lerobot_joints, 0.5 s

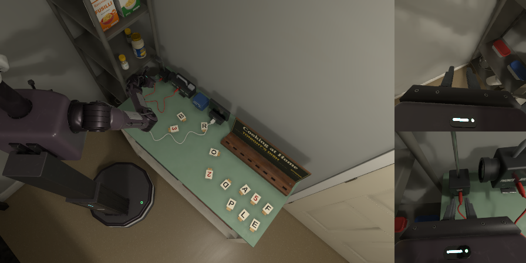R joints 22 28 -46 70 24 -58 -117, 622 -328 80, 57 -47 -67, -64 -77 0, 21. L joints 17 67 -65 111 8 -54 -92, 471 314 117, 66 21 -72, 31 -95 1, 30. Torso joints 930. Base. Camera -339 -589 1389, 41 -1 -91, 2 -100 2
{"right_j1.pos": 22.4, "right_j2.pos": 27.8, "right_j3.pos": -46.1, "right_j4.pos": 69.9, "right_j5.pos": 23.7, "right_j6.pos": -57.7, "right_j7.pos": -117.4, "right_grip.pos": 19, "left_j1.pos": 16.6, "left_j2.pos": 66.9, "left_j3.pos": -65.4, "left_j4.pos": 111.4, "left_j5.pos": 8.1, "left_j6.pos": -53.8, "left_j7.pos": -91.6, "left_grip.pos": 27, "t1.pos": 930.2, "forward.pos": 0.0, "left.pos": 0.0, "turn_left.pos": 0.0}

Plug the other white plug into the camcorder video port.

{"right_j1.pos": 7.7, "right_j2.pos": 42.6, "right_j3.pos": -42.6, "right_j4.pos": 91.5, "right_j5.pos": 16.5, "right_j6.pos": -50.9, "right_j7.pos": -117.8, "right_grip.pos": 34, "left_j1.pos": 16.6, "left_j2.pos": 66.9, "left_j3.pos": -65.3, "left_j4.pos": 111.3, "left_j5.pos": 7.9, "left_j6.pos": -53.8, "left_j7.pos": -91.5, "left_grip.pos": 27, "t1.pos": 930.3, "forward.pos": 0.0, "left.pos": 0.0, "turn_left.pos": 0.0}
